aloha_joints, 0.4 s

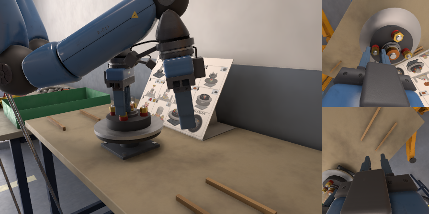R joints 25 8 111 1 -110 -1, 457 -391 187, 15 -6 -99, -41 -91 -1, 31. L joints -46 15 93 0 -108 -168, 389 -106 142, 0 0 -100, 56 83 0, 30. Torso joints 837. Base. Camera 246 -814 341, 33 90 -26, 94 -35 -2
[-0.806, 0.268, 1.620, -0.001, -1.886, -2.936, 0.32, 0.440, 0.131, 1.946, 0.010, -1.917, -0.016, 0.33, 0.837, 0.000, 0.000, 0.000]

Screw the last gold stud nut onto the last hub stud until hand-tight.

[-0.807, 0.267, 1.620, -0.001, -1.886, -2.424, 0.32, 0.440, 0.131, 1.946, 0.010, -1.918, -0.016, 0.33, 0.837, 0.000, 0.000, 0.000]
